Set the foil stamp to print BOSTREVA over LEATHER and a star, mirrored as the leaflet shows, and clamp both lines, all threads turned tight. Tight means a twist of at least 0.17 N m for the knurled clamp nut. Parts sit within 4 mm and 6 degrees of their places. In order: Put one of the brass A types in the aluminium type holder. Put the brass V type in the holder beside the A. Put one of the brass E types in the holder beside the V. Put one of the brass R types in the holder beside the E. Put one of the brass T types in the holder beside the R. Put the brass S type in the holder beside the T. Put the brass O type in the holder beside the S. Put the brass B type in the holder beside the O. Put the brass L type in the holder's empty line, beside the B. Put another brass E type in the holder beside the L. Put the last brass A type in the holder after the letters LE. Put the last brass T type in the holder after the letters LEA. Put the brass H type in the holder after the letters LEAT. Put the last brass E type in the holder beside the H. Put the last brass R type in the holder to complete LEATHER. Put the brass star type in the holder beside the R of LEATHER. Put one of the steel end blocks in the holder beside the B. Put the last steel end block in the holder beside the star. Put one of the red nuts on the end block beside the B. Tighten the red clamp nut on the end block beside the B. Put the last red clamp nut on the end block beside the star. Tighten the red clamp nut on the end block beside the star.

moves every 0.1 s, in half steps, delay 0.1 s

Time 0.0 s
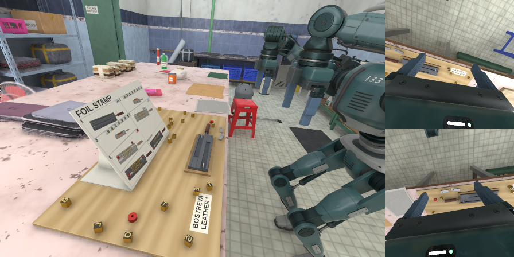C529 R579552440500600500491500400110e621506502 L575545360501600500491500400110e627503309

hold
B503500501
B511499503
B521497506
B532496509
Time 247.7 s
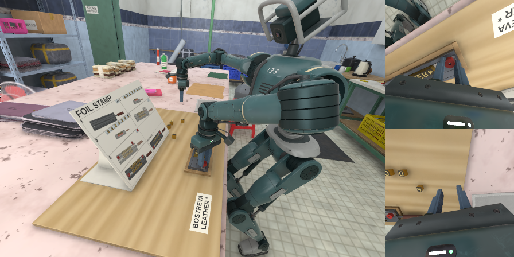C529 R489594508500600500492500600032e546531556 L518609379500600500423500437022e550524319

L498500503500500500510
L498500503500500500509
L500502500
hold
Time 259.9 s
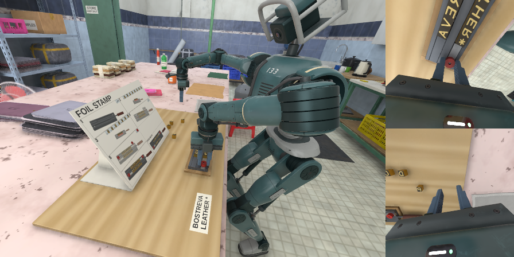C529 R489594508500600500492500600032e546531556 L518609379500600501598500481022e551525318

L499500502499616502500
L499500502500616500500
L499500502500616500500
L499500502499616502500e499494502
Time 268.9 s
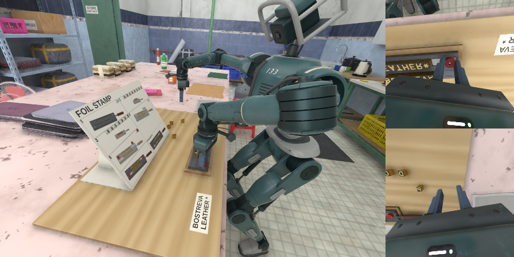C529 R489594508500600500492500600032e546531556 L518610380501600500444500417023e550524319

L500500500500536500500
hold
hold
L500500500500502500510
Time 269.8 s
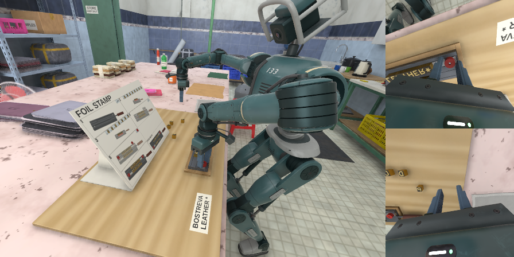C529 R489594508500600500492500600032e546531556 L518610380501600500435501424031e550524319

L501468503
L501442519
L503424539500500500519
L505420567
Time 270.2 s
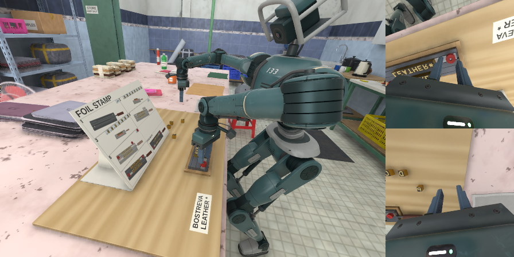C529 R489594508500600500492500600032e546531556 L518598384500600500435500424035e550519320

L507424589e458448561
L506430602e452446576
L507436605500500500500e455452583
L508442599
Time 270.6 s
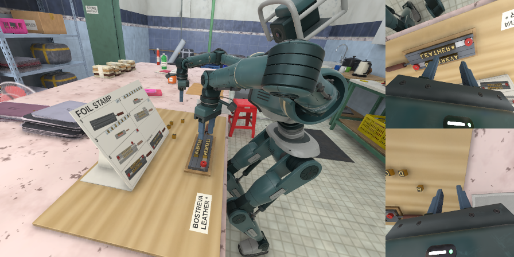C529 R489594508500600500492500600032e546531556 L520582405500600500435500424050e541508336

L508450587
L505464565
L502478538
L500490516
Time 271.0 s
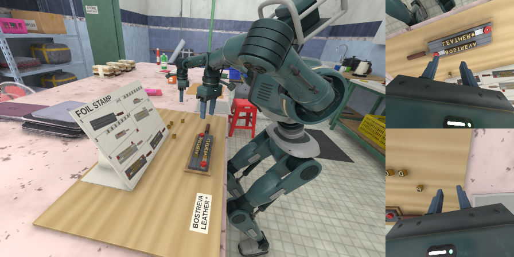C529 R489594508500600500492500600032e546531556 L521574419500600500435500424050e536503347

hold
hold
hold
hold
hold
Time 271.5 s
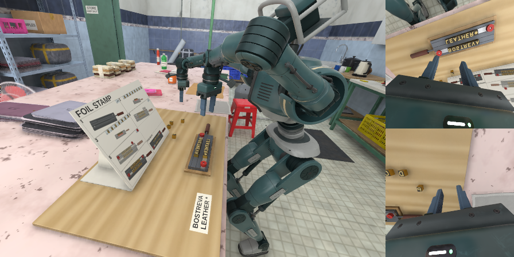C529 R489594508500600500492500600032e546531556 L521574420500600500435500424050e536503348

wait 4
L500500500499500502500
hold
hold
hold
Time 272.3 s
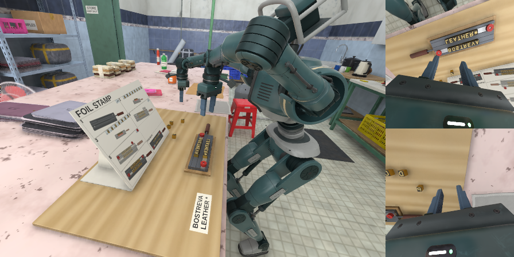C529 R489594508500600500492500600032e546531556 L521574420499600500435499424050e536503348

hold
hold
hold
hold
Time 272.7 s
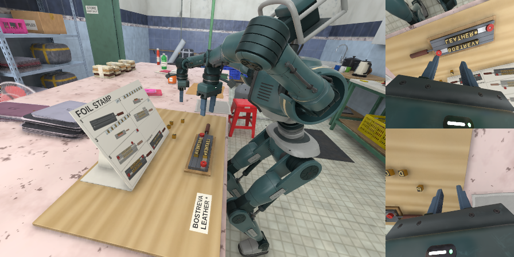C529 R489594508500600500492500600032e546531556 L521574420499600500435499424050e536503348

done
